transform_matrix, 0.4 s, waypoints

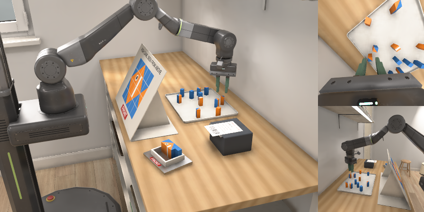R 773 -73 81, -1 1 -100, -86 52 1, 26. Base. Camera 163 -1298 650, 23 87 -43, 96 -27 -3
matrix: -0.518 -0.856 -0.009 0.773 -0.856 0.518 0.005 -0.073 0.000 0.010 -1.000 0.081; gripper: 0.026
base: 0.000 0.000 0.000

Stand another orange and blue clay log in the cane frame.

matrix: -0.511 -0.860 0.003 0.778 -0.860 0.511 0.004 -0.069 -0.005 0.000 -1.000 0.080
